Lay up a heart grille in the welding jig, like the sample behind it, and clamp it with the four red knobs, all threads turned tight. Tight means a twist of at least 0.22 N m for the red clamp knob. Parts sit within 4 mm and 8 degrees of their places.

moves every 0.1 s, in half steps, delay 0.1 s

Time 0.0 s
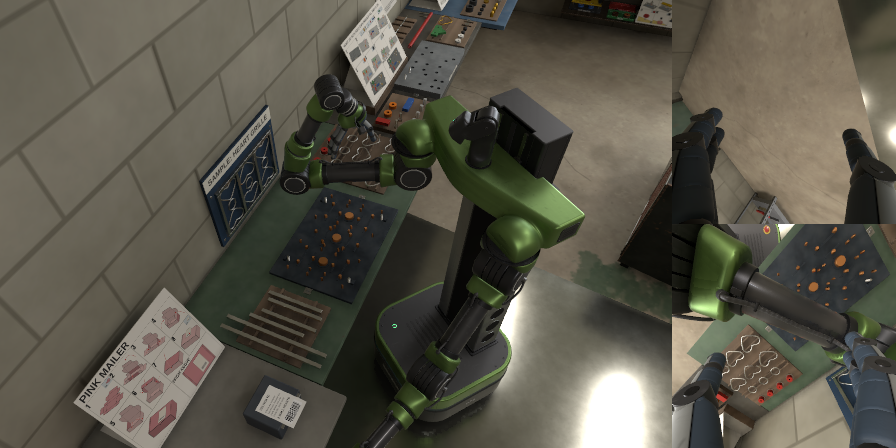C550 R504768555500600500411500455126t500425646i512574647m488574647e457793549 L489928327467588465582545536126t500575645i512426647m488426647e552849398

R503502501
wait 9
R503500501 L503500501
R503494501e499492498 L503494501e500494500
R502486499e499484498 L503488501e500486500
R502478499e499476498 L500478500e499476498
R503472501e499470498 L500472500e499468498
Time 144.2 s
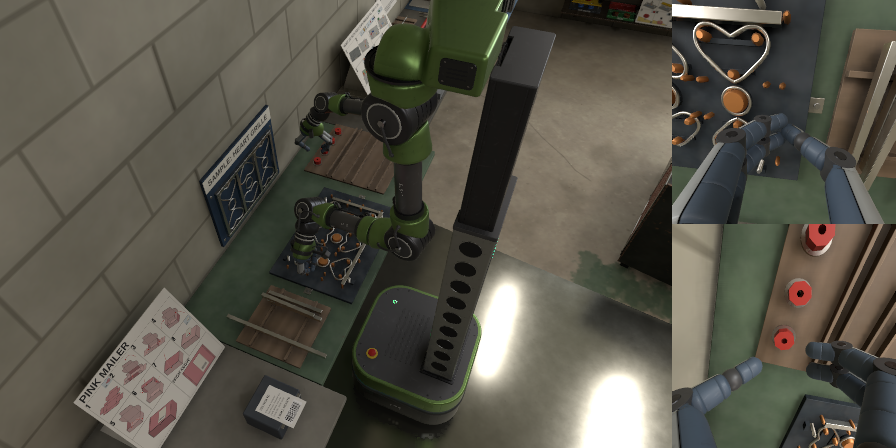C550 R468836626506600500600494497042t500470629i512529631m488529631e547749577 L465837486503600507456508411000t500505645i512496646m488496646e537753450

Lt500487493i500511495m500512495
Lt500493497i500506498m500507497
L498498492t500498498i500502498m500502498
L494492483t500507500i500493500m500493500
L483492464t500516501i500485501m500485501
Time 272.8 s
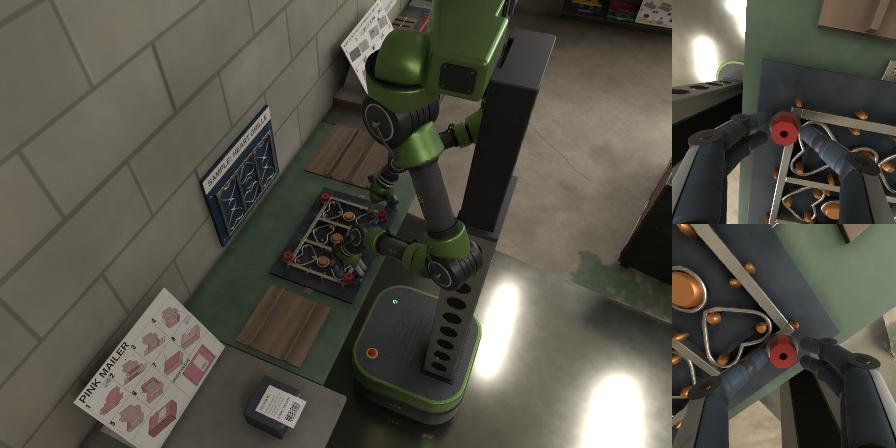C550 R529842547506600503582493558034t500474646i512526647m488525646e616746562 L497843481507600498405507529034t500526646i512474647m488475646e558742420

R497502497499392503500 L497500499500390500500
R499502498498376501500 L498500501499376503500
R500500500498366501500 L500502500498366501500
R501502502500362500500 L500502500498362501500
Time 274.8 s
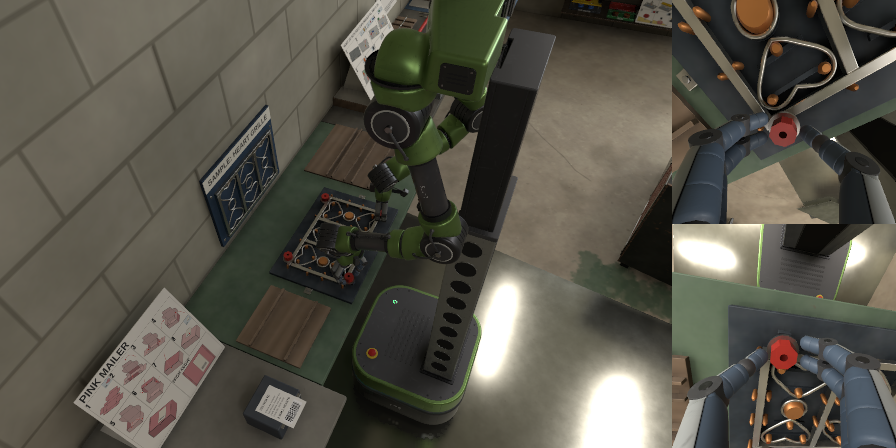C550 R528842548499600493493493401034t500474646i512526647m488525646e597752571 L498842482495600496583507555034t500526646i512474647m488475646e557750445

R500502500500362500500 L498502501500362500500
R500500500501364502500t500504500i500497500m500497500 L498502501500364500500t500496500i500503500m500502501
R499500498501380502500t500505500i500495500m500496500 L500502500501380502500t500494500i500505500m500504501
R499500498501404502500t500505500m500496500 L500502500501404502500i500505500
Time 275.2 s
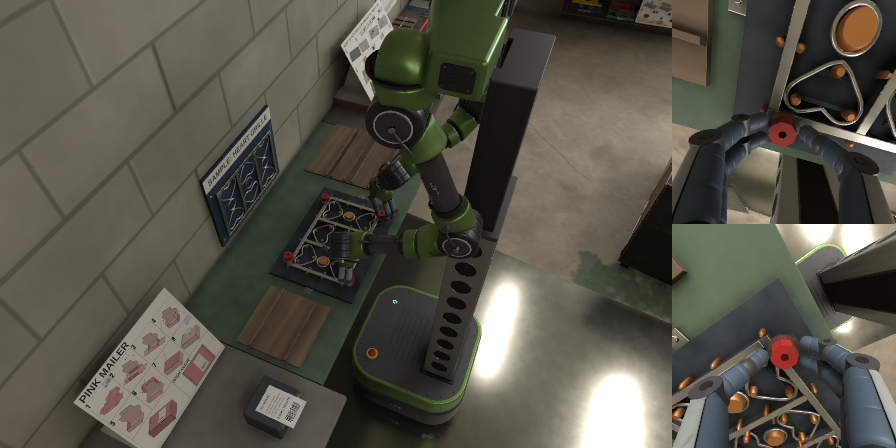C550 R528842548505600495569493428032t500476646i512525647m488524646e604749576 L497842482500600493515507599032t500524646i512476647m488475647e566746445

R500502500501440502500t500505500i500495500m500496500 L500502500501440502500t500494500i500505500m500505500
Rt500506500i500495500m500496500 Lt500499500i500505500m500506500
Rt500500499i500495500m500496500 Li500505500m500506500
Rt500500499i500498500m500496500 Lt500495498i500503499m500504499
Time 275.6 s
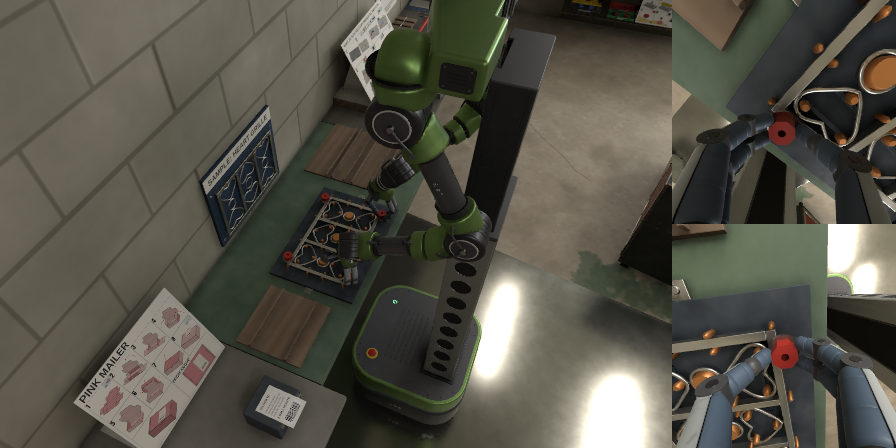C550 R528842548506600497589494456023t500480646i512520647m488519646e609747577 L497842482502600494480506598023t500520646i512481647m488480647e570744441

R499502498498500501500t500502499i500499500m500501500 Lt500483493i500510496m500511495
Rt500513496i500493497m500494498 Lt500473487i500518492m500519491
Rt500524491i500484494m500486495 Lt500470485i500521491m500522490
R500502500500502500500t500530485i500477490m500478491 L499500498500502500500i500521491
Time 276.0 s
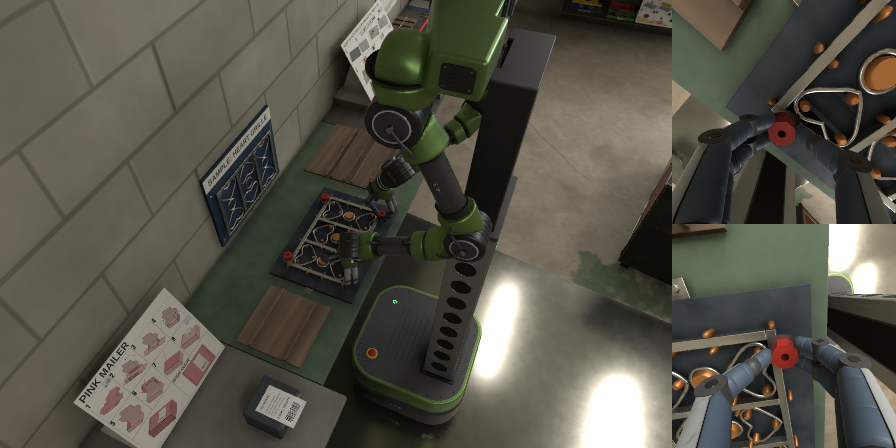C550 R528842548505600497590494456020t500481645i512519647m488518646e609747577 L497843482501600494480506598018t500518645i512482646m488482646e570744441

R502502499500524500500 L499500498500522500500
R502502499500550500500i500477490 L501500497500550500500t500473486
R504502498500586500500 L502500499500586500500
R504502500499614498500 L502500499500614500500
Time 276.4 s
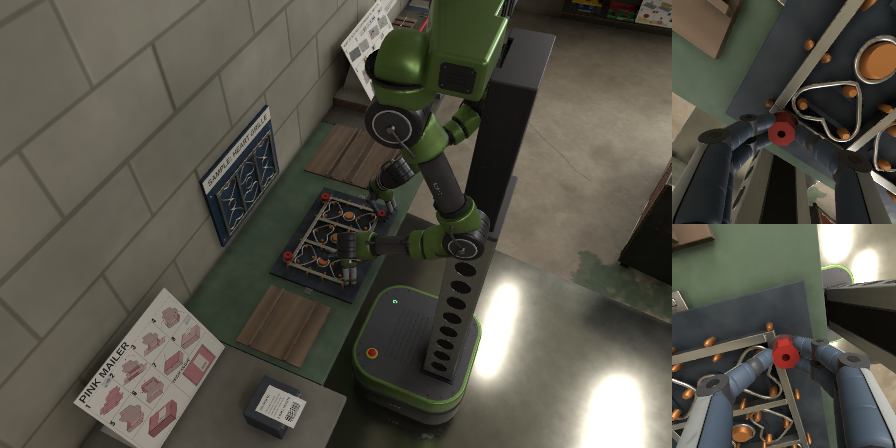C550 R528842548504600495580494441018t500482645i512518646m488516646e608747577 L497843482500600494497506600018t500517645i512483646m488482646e569744442

R504502500499632498500 L501500497500632500500
R504502498501640497500 L501500497500640500500
R504502498501640497500 L501500497500640500500
R504502498501640497500 L500500496499640498500
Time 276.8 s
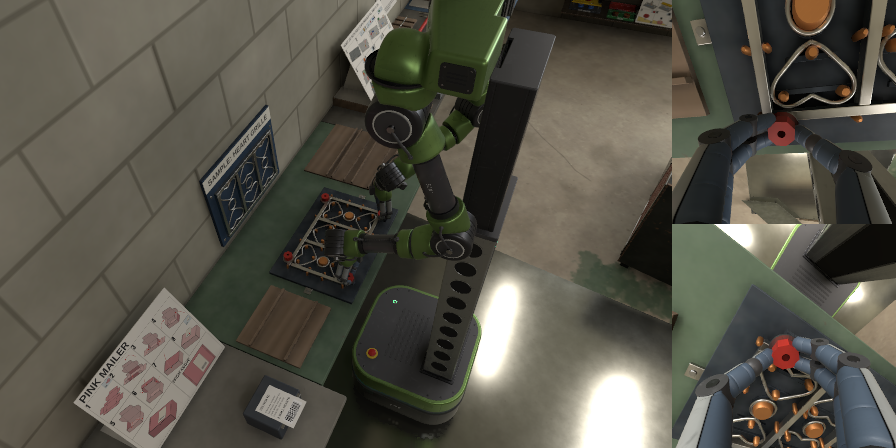C550 R528842548500600493516493402018t500482645i512518646m488516646e601751574 L498843482495600495568507573018t500517644i512483646m488482646e563748445

R503502497501640497500 L498500496499640498500
R505502496501640497500 L498500496499642498500
R502502495499640498500 L498500496499642498500
R502502495499640498500 L497500497499640498500
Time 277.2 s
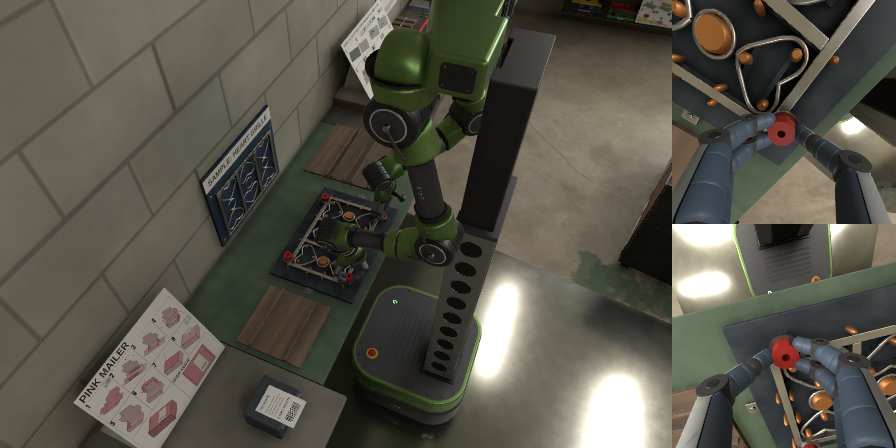C550 R529842548495600495438493422018t500482645i512518646m488516646e595753568 L498843481493600500600507498018t500517644i512483646m488482646e554751443

R502502495499642498500 L497500499499640498500
R502502495498642496500 L497500499497640499500
R499502494497640497500 L496500500498640501500
R499502494497640499500 L496500500498640501500
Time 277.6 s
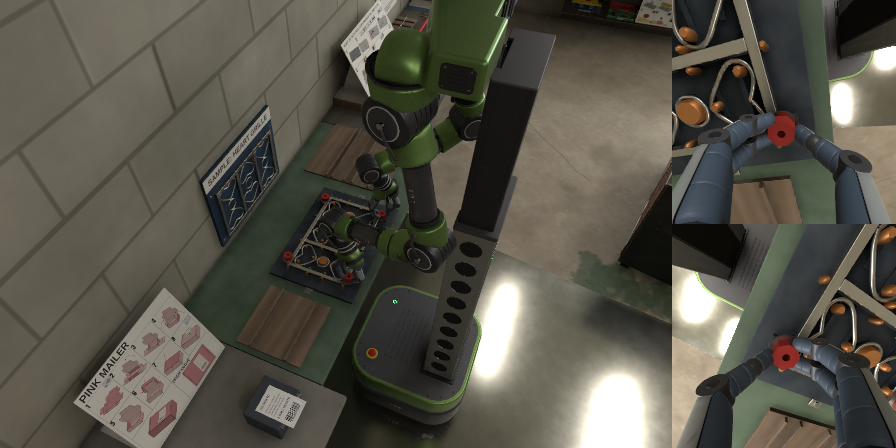C550 R529842548493600500400493495018t500482645i512518646m488517646e594754563 L498843481496600505566507425018t500517644i512483646m488482646e548752439

R497502495497640499500 L496500502500640500500
R497502495497640499500 L496500502500642500500
R498502496497640499500 L496500502500642500500
R497502497497642499500 L497500503498642501500
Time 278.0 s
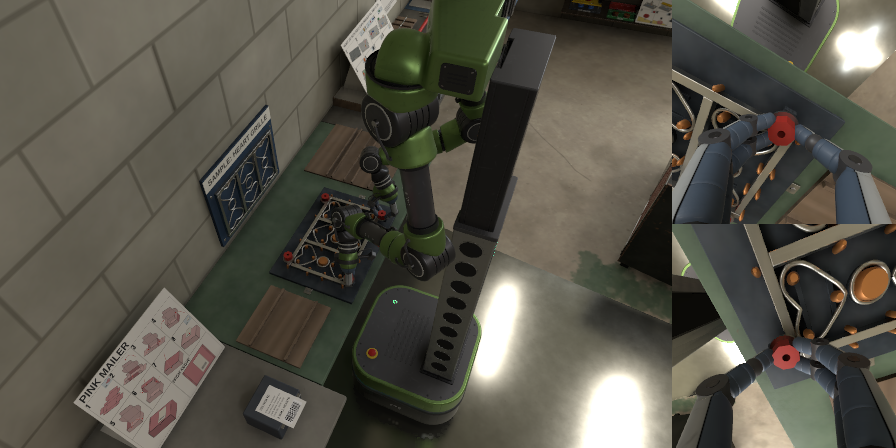C550 R529842547495600505429493570018t500483644i512518646m488517646e598753559 L497843481501600507488507401018t500517644i512483646m488482646e545751433

R497502497498642501500 L499500503499640503500
R497502499498640501500t500525488i500479491m500480491 L500500504501640502500
R497502499498638501500i500478491 L500500504501640502500
R498502501498636501500 L500500504500640500500
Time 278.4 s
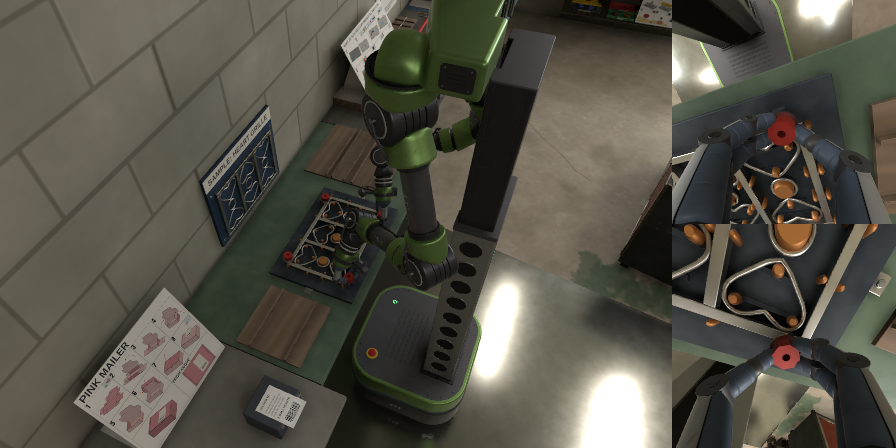C550 R528843547501600506506494600018t500483644i512518646m488517646e606750556 L497843481506600504418507443018t500517644i512483646m488482646e545748423

R498500501498626501500t500523490i500480492m500482493 L502500504501628502500
R499502503500612500500t500524489i500479491m500481492 L503500503501614502500
R501502502500600500500t500520492i500483494m500485494 L503500501501602502500t500479491i500516494m500517494
R501502502501586502500t500507497i500494498m500495498 L503500501501588502500t500493497i500506498m500506498
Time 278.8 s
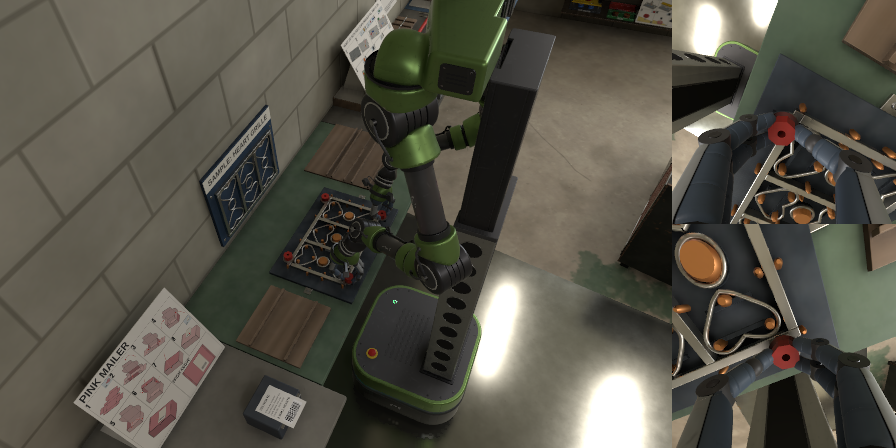C550 R528843547506600504572493569018t500482645i512518646m488517646e614747558 L497843482507600499401507514018t500518644i512483646m488482646e552744419

R501502502499574503500t500499500i500501500m500501500 L503500501501576502500t500501500i500499500m500499500
R500502500499552503500t500498500i500502500m500502500 L500500500501554502500t500502500i500498500m500498500
R499502498499530503500t500498500i500503500m500503500 L498500501501530502500t500502500i500496500m500496500
Rt500497500i500504500m500504500 Lt500503500i500496500m500496500
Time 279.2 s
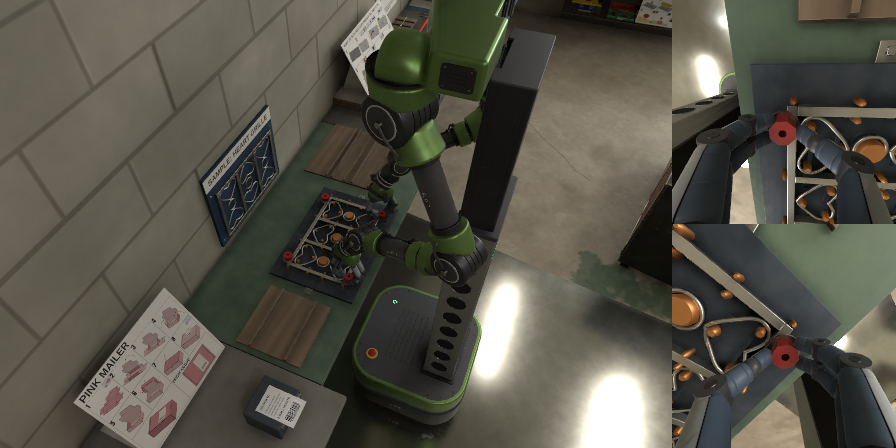C550 R528842547506600501594494535023t500479645i512520647m488519646e616745565 L497843482506600496415507553023t500521645i512481646m488480647e561742423

R500502500t500494500i500505500m500506500 L500502500t500505500i500495500m500495500
Rt500495500 Li500496500
Li500497500
R503502501502486499500i500501500 L502502499500488500500
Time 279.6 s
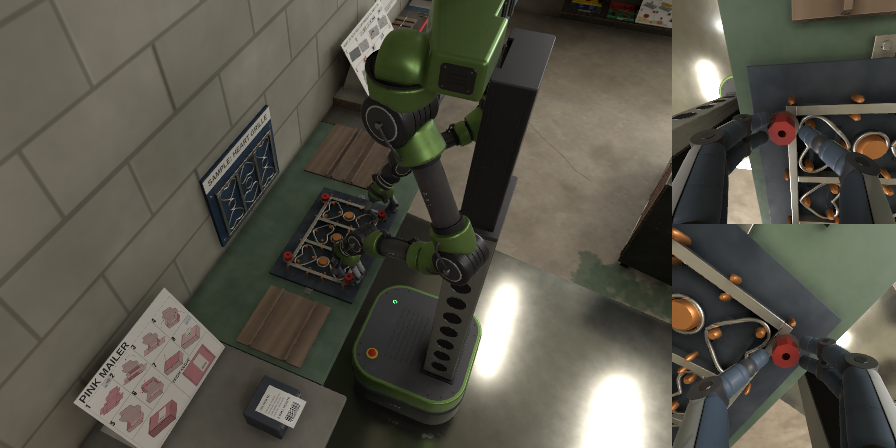C550 R528842547505600501595495532033t500474645i512525647m488524646e616745566 L497843482505600496417506555033t500525645i512476646m488475647e562742423

R503502501502466499500 L502502499500466500500
R500502500502444499500 L500502500500446500500
R499502498500426500500 L497502499500426500500
R498502496498414501500 L496502500501414502500
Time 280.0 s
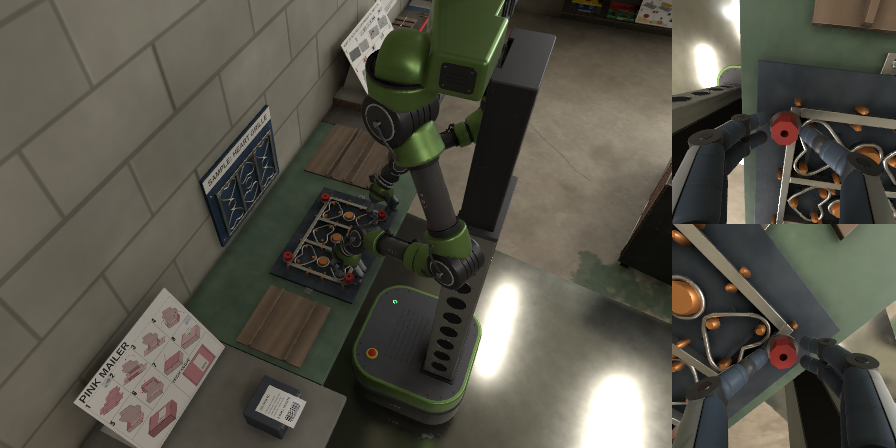C550 R529843548506600504585493552034t500474645i512526647m488525646e616745564 L497843481507600497407507536034t500526645i512475646m488475647e559742420

R498502496498402501500 L496502500501400502500
R497502499498386501500 L498502501501386502500
R499502498500372500500 L498502501500372500500
R500500500500364500500 L500502500500364500500
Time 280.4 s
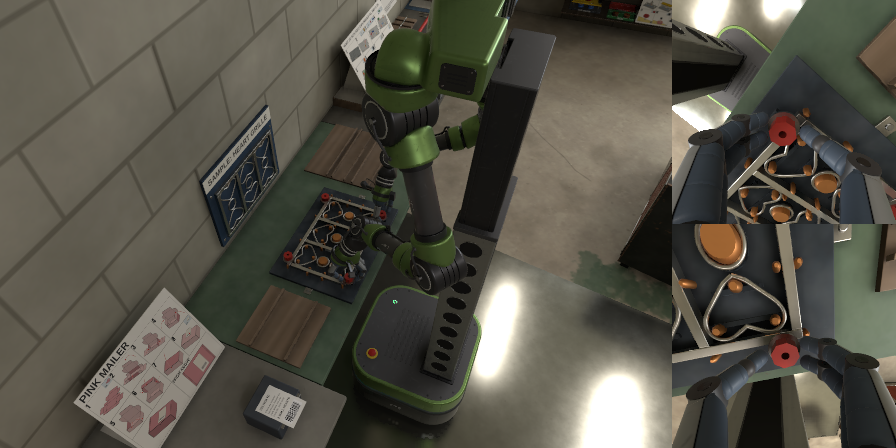C550 R528843547502600506540494591034t500474645i512526647m488525646e612747556 L497843481506600502403507476034t500526645i512475646m488475647e549744418

R502502499500360500500 L502502499499360498500
R503502501499360498500 L504502498497360499500
R503502501499360498500 L504502498497362499500t500501501
R502502504501362497500 L504502498499362498500
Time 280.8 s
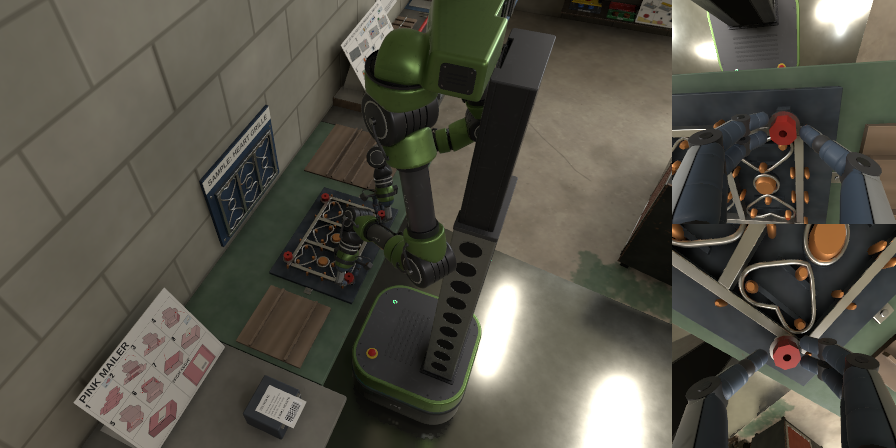C550 R529843547497600505459494591034t500474645i512526647m488525646e603751556 L497843481502600506454507412034t500526645i512475646m488475647e545749426

R502502504502362499500 L502502499499362498500
R501502502502362499500 L502502499499362498500
R501502502502362499500 L501500502499362498500
R501502502500362500500 L503502501499362498500
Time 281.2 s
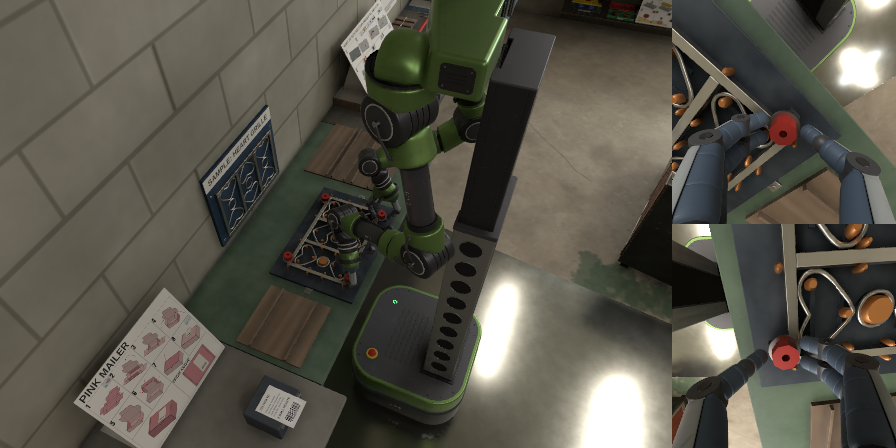C550 R529843547493600502405493530034t500474645i512526647m488525646e596753560 L497843481497600506535507406035t500527646i512475646m488475647e546751435

R501502502499362498500 L501502502499362498500
R501500502502362499500 L501502502500362500500
R498500501502362499500 L503502501500362500500
R498502501502362499500 L503502501500362500500
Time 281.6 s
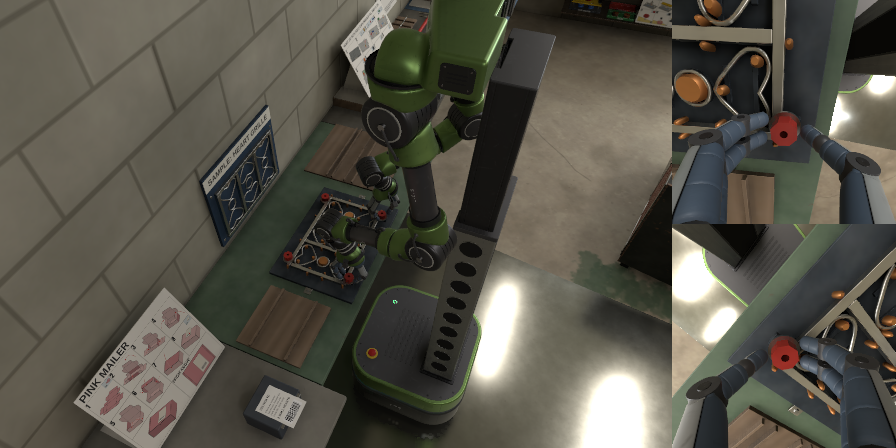C550 R529842548494600496414493449034t500474645i512526647m488525646e593754564 L498843481494600502593507463035t500527646i512475646m488475647e549752441

R498502501502362499500 L501502502502362499500
R501502502501362502500 L499500503502362499500
R500502500501362502500 L501500502502362499500
R500502500501360502500 L498500501500362500500
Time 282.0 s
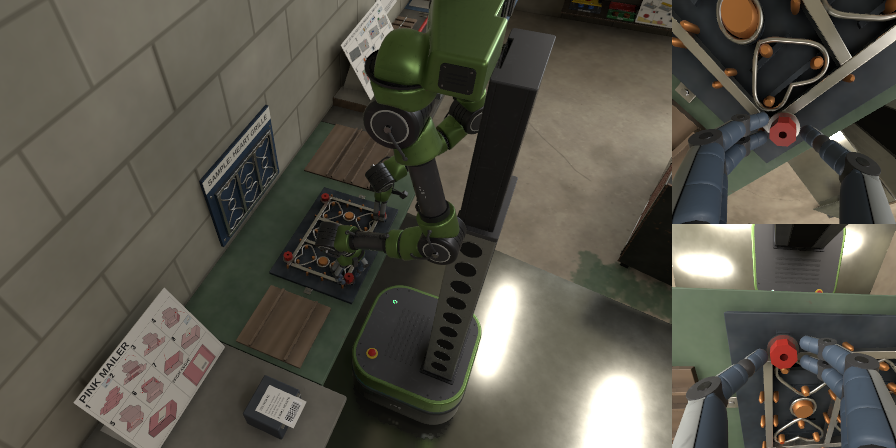C550 R528843548498600493480493402034t500474645i512526647m488525646e596753569 L497843482494600497589507545035t500527646i512475646m488475647e556750444

R497500499501360502500 L500502500500362500500
R500502500501362502500 L498502501500362500500
R500502500501370502500t500504501i500495500m500496501 L500502500502370499500t500494500i500504500m500505500
R502502499501390502500 L500502500501390502500
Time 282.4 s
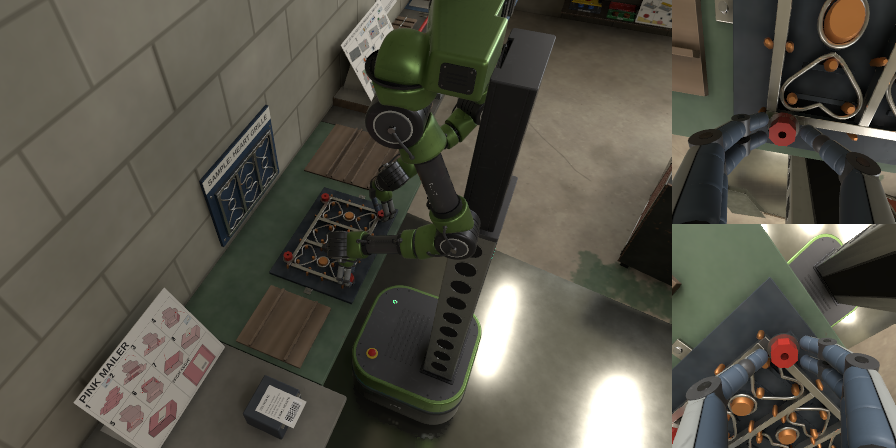C550 R528843548504600494560493420034t500474645i512525647m488525646e603750576 L497843482499600493527507596035t500527646i512475646m488475647e565747445

R499500498501418502500t500504500i500495500m500496500 L500502500501418502500t500494500i500504500m500505500
R499500498501454502500t500506500i500495500m500494500 L500502500501452502500t500494500i500504500m500505500
Rt500506500i500495500m500494500 Lt500494499i500504500m500505500
Rt500501500i500495500 Lt500499500i500504501m500501500
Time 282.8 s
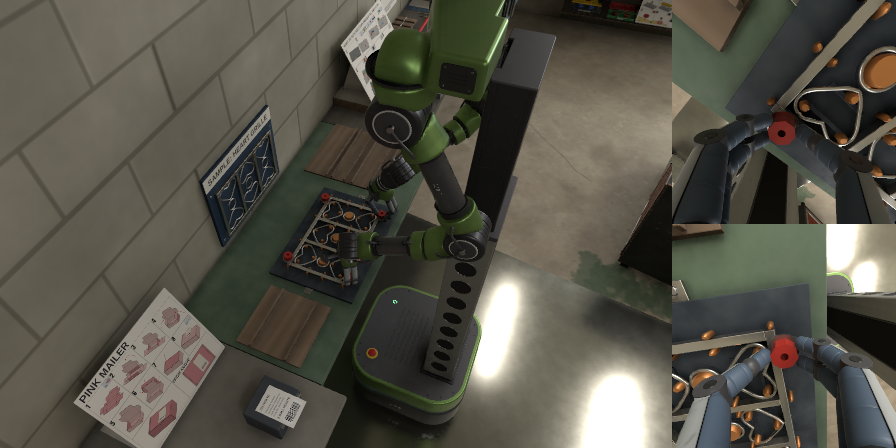C550 R528842548505600497589494455024t500479646i512520647m488519647e609747577 L497843482502600494480506598023t500520646i512480646m488479647e569744441

Ri500499500m500494500 Lt500498499i500499500m500501499
R500504500t500506498i500496499m500497499 Lt500489496i500506498m500508497
R500504500500510500500t500518493i500487495m500489495 L500502500500510500500t500478490i500514494m500517494
R498504501500532500500t500528487i500480491m500482491 L500502500500534500500t500469484i500522490m500524490
R501502502499564498500t500523490i500483493m500484493 L502502499500564500500t500471485i500521491
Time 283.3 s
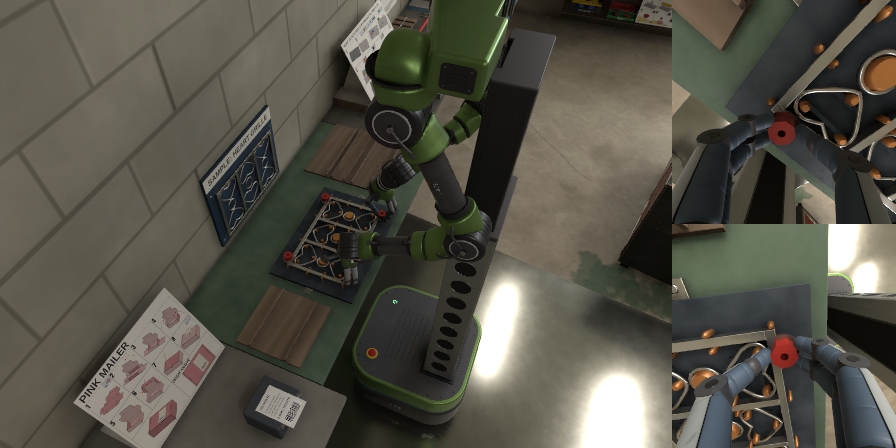C550 R528842548505600497589494454020t500480646i512519647m488516647e609747577 L497843482501600494481506598020t500518645i512482646m488481646e570744441

R501502502499598498500m500485494 L502502499500598500500
R503502501500622500500 L501500497500622500500
R503502501500634500500 L501500497500636500500
R504502500500636500500 L501500497500640500500
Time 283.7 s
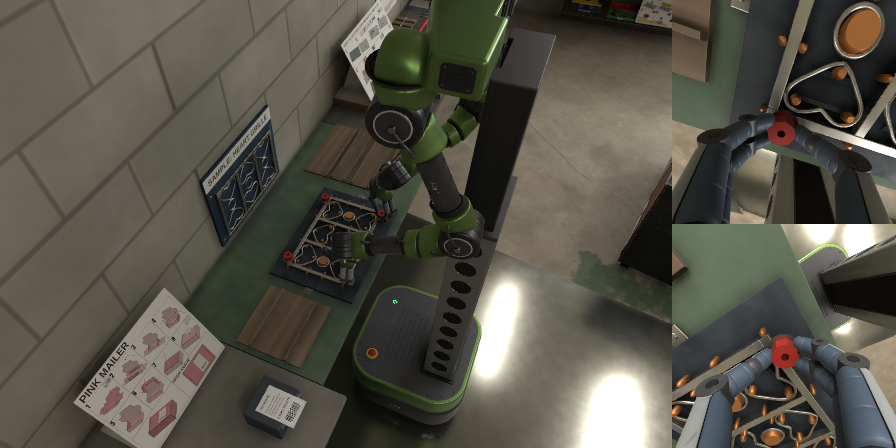C550 R528843548503600494555493417019t500481645i512518647m488516646e603749576 L498843482498600494530507595018t500517645i512482646m488481646e566746445

R504502500501638497500t500524489i500481492m500483493 L501500497499640498500
R504502498501638497500t500525488i500480492m500482492 L498500496499640498500
R504502498501638497500t500528487i500478491m500480491 L498500496499640498500
R503502497499638498500t500529486i500477490m500479491 L498500496500640500500
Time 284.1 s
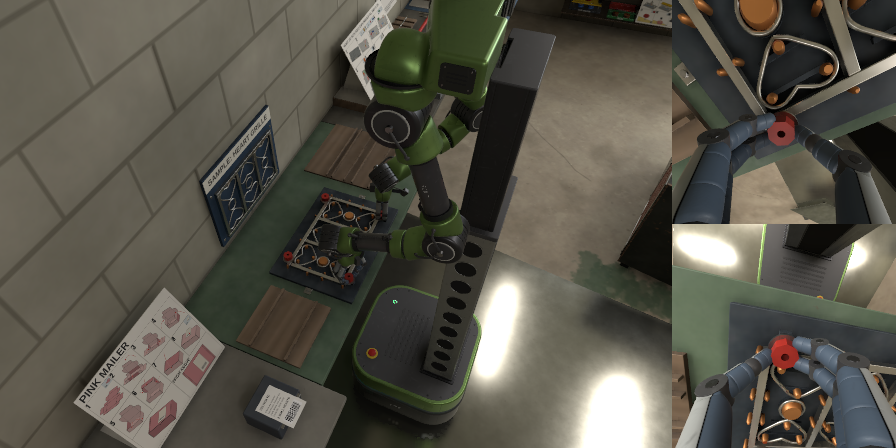C550 R528843548497600494476493403018t500481645i512518646m488516646e597752570 L498843482494600497591507541018t500517645i512483646m488481646e557750444

R505502496499640498500 L497500497500640500500
R503502497497640499500m500478490 L497500497500642500500
R502502495497638499500 L497500499497642499500
R502502495497638499500 L496500500498640501500
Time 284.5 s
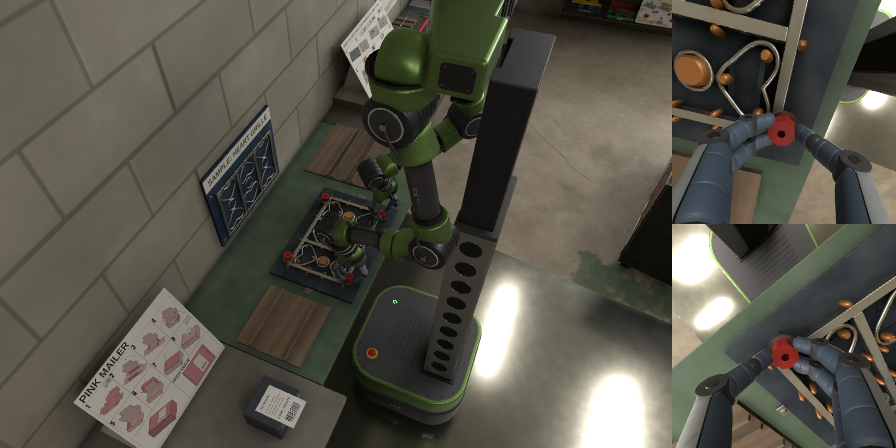C550 R529843548494600498412493453018t500482645i512518646m488516646e593754564 L498843481494600503591507460018t500517645i512483646m488481646e550752441

R501502493497638499500 L496500500498640501500
R499502494497640499500 L496500502500640500500
R499502494497640499500 L496500502500642500500
R497502495498640501500 L496500502500640500500
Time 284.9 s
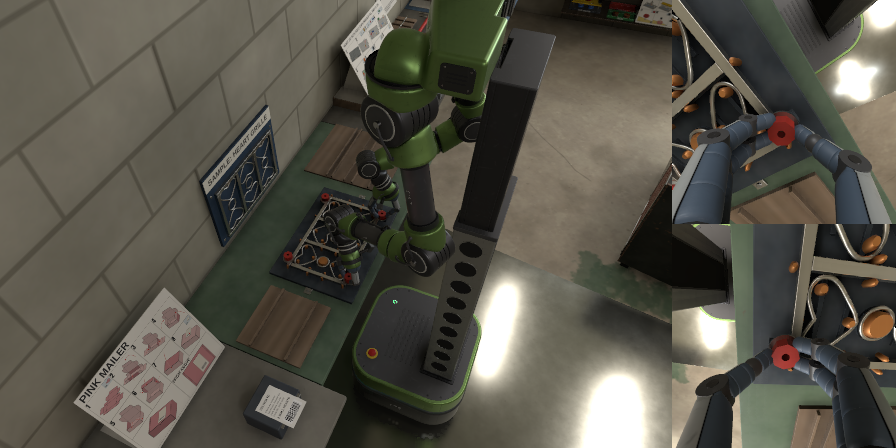C550 R529843548494600503406494534018t500482645i512518646m488516646e595754560 L498843481498600506532507405018t500517645i512483646m488481646e546751436

R497502495498640501500 L497500503498640501500
R497502497499640503500 L497500503499640503500
R497500497499640503500 L498500505501642502500
R497502497499640503500 L500500504501642502500
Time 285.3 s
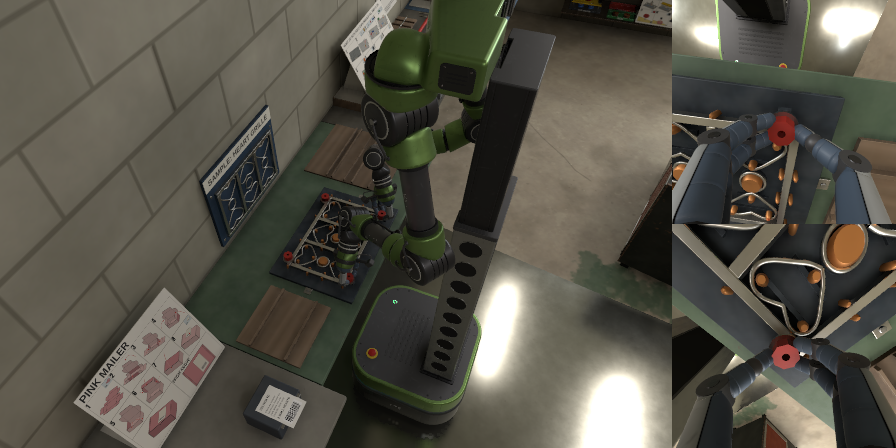C550 R529843547499600506462494592018t500482645i512518646m488516646e602752557 L497843481503600505451506413018t500518645i512483646m488481646e545749427

R496502500499640503500 L500500504500642500500
R496500502499636503500t500527486i500475489 L500500504501636502500
R498500501499622503500 L502500504501622502500
R499502503499608503500 L503502503501608502500
